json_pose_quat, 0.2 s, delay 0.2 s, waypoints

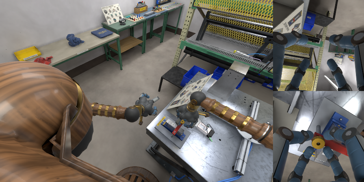R 610 -12 132, 0 0 -100, -90 44 0, 40, tips 0 -30 179, 29 0 179, 0 30 179, -29 0 179. L 561 238 228, 82 0 -58, -49 52 -70, 72, tips 0 46 179, 46 0 179, 0 -45 178, -45 0 179. Base. Camera 100 46 924, 53 38 -76, 57 -82 0
{"right": {"position": [0.610, -0.012, 0.132], "rotation": [0.001, 0.531, -0.847, -0.001], "gripper": 0.040, "thumb": [0.000, -0.030, 0.179], "index": [0.029, 0.000, 0.179], "middle": [0.000, 0.030, 0.179], "ring": [-0.029, 0.000, 0.179]}, "left": {"position": [0.561, 0.238, 0.228], "rotation": [0.401, -0.435, 0.774, -0.225], "gripper": 0.072, "thumb": [0.000, 0.046, 0.179], "index": [0.046, 0.000, 0.179], "middle": [0.000, -0.045, 0.178], "ring": [-0.045, 0.000, 0.179]}, "base": [0.000, 0.000, 0.000]}

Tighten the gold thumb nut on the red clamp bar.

{"right": {"rotation": [0.003, 0.818, -0.575, 0.001], "gripper": 0.032, "thumb": [0.000, -0.025, 0.179], "index": [0.024, 0.000, 0.179], "middle": [0.000, 0.025, 0.179], "ring": [-0.022, 0.000, 0.179]}, "left": {"position": [0.562, 0.239, 0.228], "rotation": [0.398, -0.433, 0.776, -0.226], "thumb": [0.000, 0.047, 0.179], "index": [0.046, 0.001, 0.179], "middle": [-0.001, -0.046, 0.178], "ring": [-0.046, -0.001, 0.178]}}
